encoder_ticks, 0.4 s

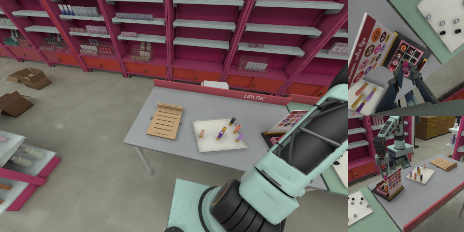R joints 34 45 -25 70 18 69 -30, 431 -450 170, -1 0 -100, -49 -87 0, 19. Torso joints 361. Base. Camera -5 151 672, 62 14 -77, 22 -98 0
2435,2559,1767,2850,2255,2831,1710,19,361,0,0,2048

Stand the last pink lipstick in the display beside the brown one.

2440,2577,1771,2850,2259,2805,1706,0,361,0,0,2048
